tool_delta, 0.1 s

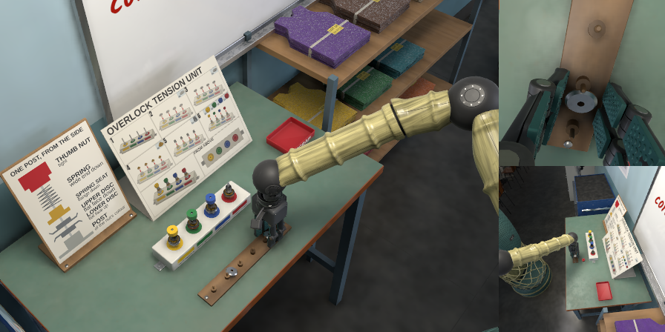R 40 1265 884, 0 100 0, -70 0 71, 38. Camera 1291, -1 75 67, 100 1 0

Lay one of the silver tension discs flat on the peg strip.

R500500500500500500489
